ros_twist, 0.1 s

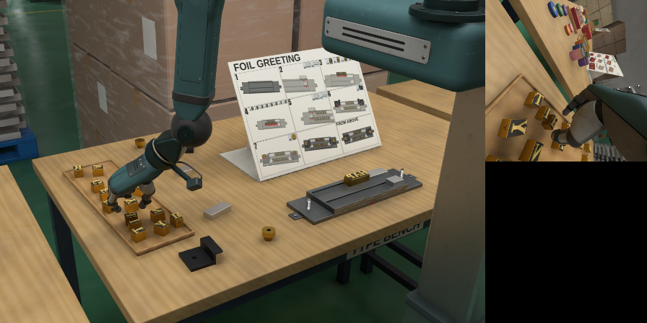R 458 386 901, 45 -11 -89, 23 97 0, 20, tips 15 22 125, 16 71 126, 6 44 74. Base. Camera -449 706 1450, 76 -49 -43, -54 -84 1

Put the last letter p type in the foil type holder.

twist: {linear: {x: 0.002, y: -0.003, z: -0.060}, angular: {x: 0.02, y: -0.04, z: 0.05}}
gripper: {position: 0.020}
thumb: {thumb_x: 0.000, thumb_y: 0.000, thumb_z: 0.000}
index: {index_x: 0.000, index_y: 0.000, index_z: 0.000}
middle: {middle_x: 0.000, middle_y: 0.000, middle_z: 0.000}
cmd_vel: {linear: {x: 0.000, y: 0.000}, angular: {z: 0.00}}
